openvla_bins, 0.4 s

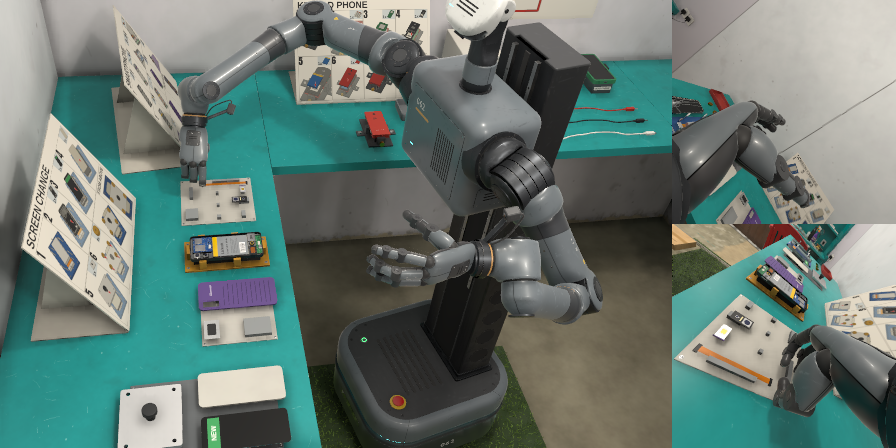R -346 -114 1753, -11 71 69, 3 70 -72, 7, tips 17 30 107, 25 61 109, 6 44 75, -13 40 67. L 97 19 1144, -85 -45 26, 50 -56 67, 96, tips 17 13 122, 29 -106 124, 6 -107 125, -18 -107 121. Base. Camera 1164, 7 -73 -68

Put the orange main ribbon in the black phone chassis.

126 134 140 129 132 125 15 128 129 129 128 130 129 128 128 128 128 128 128 128 128 128 128 128 128 255 128 128 128 128 128 128 128 128 128 128 128 128 128 128 128
